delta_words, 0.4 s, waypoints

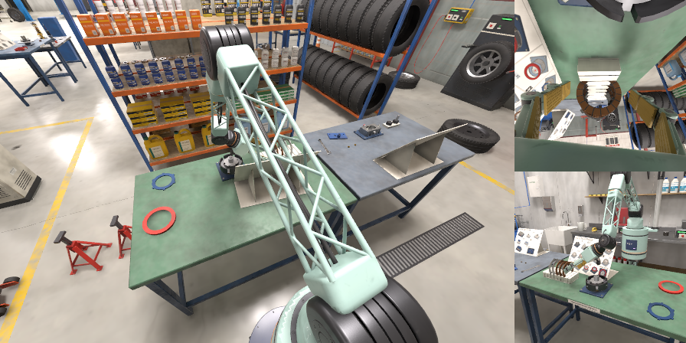R 40 754 936, 67 63 39, -37 -17 91, 145. Base. Camera 1712, 0 71 71, 100 0 0

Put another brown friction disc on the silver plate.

R right 21 down 19 away 12 tipaway 0 close 26
